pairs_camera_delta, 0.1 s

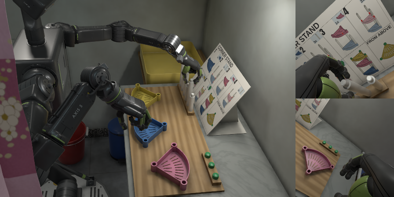R -47 87 969, -3 81 59, 99 -5 11, 37, tips 15 21 124, 24 72 125, 6 73 125, -10 40 66, -22 39 60. L 207 -84 1460, -3 81 59, -99 5 -11, 28, tips 15 -26 124, 24 -69 125, 6 -69 125, -10 -40 65, -21 -39 59. Base. Camera 957, 2 -81 -59

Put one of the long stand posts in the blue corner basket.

R: position x=+0 y=+0 z=+0 rotation rx=+0.0 ry=+0.0 rz=-0.1 grip=+1 thumb thumb_x=+0 thumb_y=+0 thumb_z=+0 index index_x=+0 index_y=+0 index_z=+0 middle middle_x=+0 middle_y=+0 middle_z=+0 ring ring_x=+0 ring_y=+1 ring_z=-1 little little_x=+0 little_y=-1 little_z=-1 | L: position x=+0 y=+9 z=+5 rotation rx=+0.0 ry=+0.1 rz=+0.0 grip=-4 thumb thumb_x=+0 thumb_y=-5 thumb_z=-1 index index_x=+0 index_y=+2 index_z=+0 middle middle_x=+0 middle_y=+2 middle_z=+0 ring ring_x=+0 ring_y=-1 ring_z=-1 little little_x=+0 little_y=+0 little_z=-1 | base forward=+0 left=+0 turn_left=+0.0
